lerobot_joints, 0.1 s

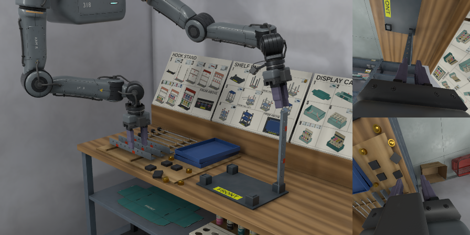R joints -5 8 -64 93 23 -83 59, 211 35 139, 4 -1 -100, -29 -96 0, 48. L joints 51 10 -11 42 -52 -67 41, 708 239 331, 27 -5 -96, 21 98 1, 22. Torso joints 772. Base. Camera 1389 -1229 754, -59 76 -28, 79 61 -1
{"right_j1.pos": -4.7, "right_j2.pos": 8.2, "right_j3.pos": -64.2, "right_j4.pos": 93.5, "right_j5.pos": 22.7, "right_j6.pos": -83.1, "right_j7.pos": 58.8, "right_grip.pos": 51, "left_j1.pos": 51.0, "left_j2.pos": 10.1, "left_j3.pos": -11.1, "left_j4.pos": 41.7, "left_j5.pos": -51.8, "left_j6.pos": -67.5, "left_j7.pos": 41.4, "left_grip.pos": 23, "t1.pos": 771.7, "forward.pos": 0.0, "left.pos": 0.0, "turn_left.pos": 0.0}

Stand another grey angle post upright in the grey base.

{"right_j1.pos": -4.6, "right_j2.pos": 8.1, "right_j3.pos": -64.2, "right_j4.pos": 93.5, "right_j5.pos": 22.7, "right_j6.pos": -83.1, "right_j7.pos": 58.8, "right_grip.pos": 51, "left_j1.pos": 51.3, "left_j2.pos": 10.4, "left_j3.pos": -11.3, "left_j4.pos": 41.7, "left_j5.pos": -53.1, "left_j6.pos": -67.2, "left_j7.pos": 40.0, "left_grip.pos": 23, "t1.pos": 771.7, "forward.pos": -0.1, "left.pos": -0.1, "turn_left.pos": 0.0}
